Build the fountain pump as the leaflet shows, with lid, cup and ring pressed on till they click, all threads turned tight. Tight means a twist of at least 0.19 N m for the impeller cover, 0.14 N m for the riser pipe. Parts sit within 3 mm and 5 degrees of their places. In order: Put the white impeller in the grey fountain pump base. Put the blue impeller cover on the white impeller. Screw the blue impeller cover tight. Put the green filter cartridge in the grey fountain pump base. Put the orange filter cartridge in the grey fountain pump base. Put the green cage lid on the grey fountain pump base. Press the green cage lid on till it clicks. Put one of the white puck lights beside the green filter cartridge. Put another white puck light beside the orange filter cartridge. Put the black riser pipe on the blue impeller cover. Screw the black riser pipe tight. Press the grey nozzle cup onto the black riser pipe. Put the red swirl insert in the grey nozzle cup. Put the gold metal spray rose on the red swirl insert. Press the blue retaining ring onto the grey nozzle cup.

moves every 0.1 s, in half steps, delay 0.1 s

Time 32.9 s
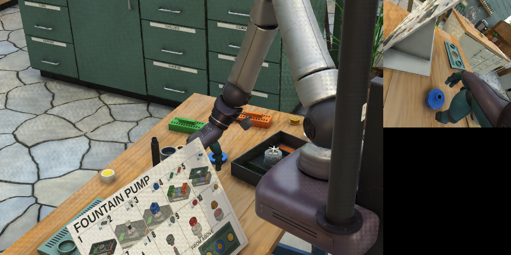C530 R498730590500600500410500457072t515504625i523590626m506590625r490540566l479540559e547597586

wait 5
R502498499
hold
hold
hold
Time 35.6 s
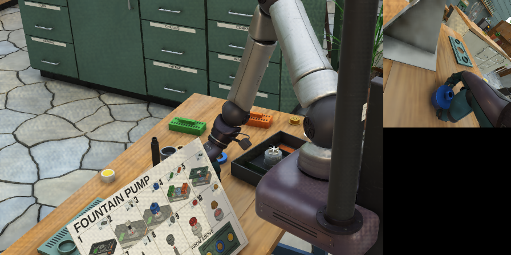C530 R498744590500600500410500457058t515510625i523583626m506582626r490540566l479539559e548609596

Rt500499500i500495500m501500500
Ri500495500
Rt501513499i500495499m500494498r500500499
Rt502529496i499490499m499487497r500500497l500500498
Rt503539491i499485497m499482495l501500497
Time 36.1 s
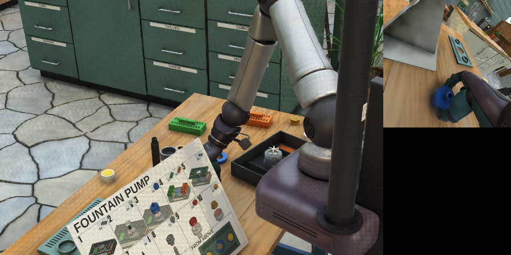C530 R498744590500600500410500457055t515509625i524579626m507580625r490540566l479539559e548609596

R500488500t502536491i499484497r500500497
R501468498t502536491i499481497m500480495r500500497l501501498
R501450498r500500497l501500498
R501444498r500500497l500500498
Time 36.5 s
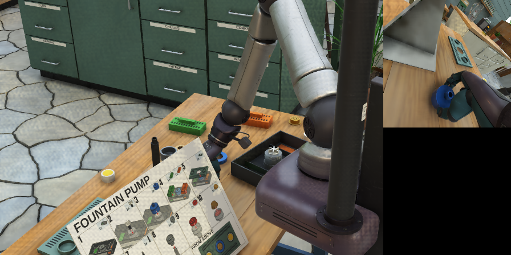C530 R498742590500600500410500457051t516513625i524579625m506579625r490540562l479540556e548607595

R501452498e491460464
Rt502537490r500501497l500500498
hold
R502496501r500501498l500501498
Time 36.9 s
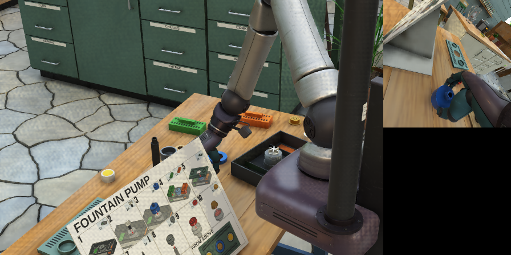C530 R498734590500600500410500457051t516513625i525579626m507579625r490540559l479540554e547600589

hold
Rr500501498
hold
Ri497481496r500501499l500501499
Rr500498504l502499504
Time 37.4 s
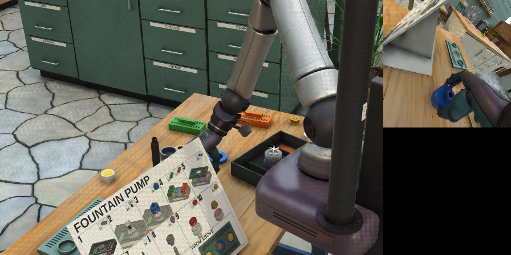C530 R498734590500600500410500457051t515513625i525579626m507579625r490541556l478541552e547600589

hold
Rr500498504
Rr500497503l501498503
hold
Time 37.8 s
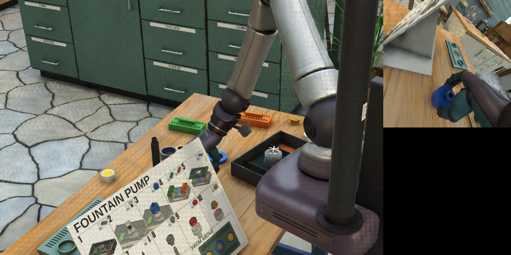C530 R498734590500600500410500457051t515513625i524579625m507579625r490539561l480540556e547600589

Rr500497502l501498502
hold
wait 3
R506486502500492500500
R511474505500484500500
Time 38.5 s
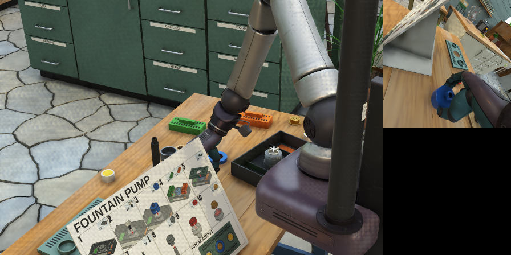C530 R498734590500600500410500456051t515513625i524579625m507579625r491536564l480537558e547600589

R525458515500474500500
R541452526500466500500
R558452537500458500500
R571456543500454500500
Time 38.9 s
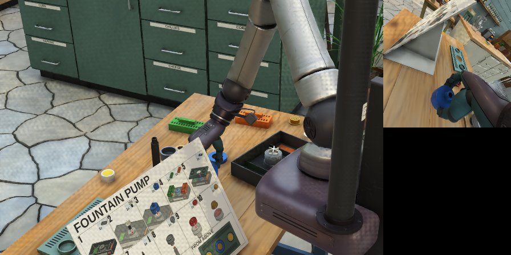C530 R502727593499600500418500443051t515513625i524579625m507579625r491536564l480537558e547596585

R578464547500452500500
R580472549501450498500
R580478549501450498500
R580484549501452498500e506514514
